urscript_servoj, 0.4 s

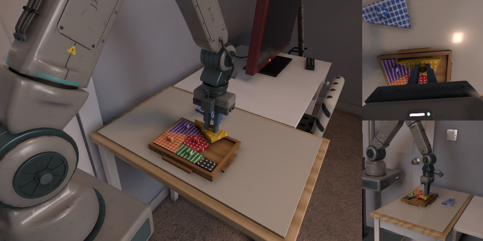R joints 11 33 -3 115 4 32 -11, 506 -107 67, 0 0 -100, -10 -99 0, 18. Torso joints 482. Camera -45 -314 501, 71 40 -58, 49 -87 0
servoj([0.1885, 0.5814, -0.0579, 1.9996, 0.0625, 0.5617, -0.1870])
rq_move(213)
set_torso([0.482])

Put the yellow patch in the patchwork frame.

servoj([0.1917, 0.5920, -0.0571, 1.9988, 0.0641, 0.5520, -0.1885])
rq_move(226)
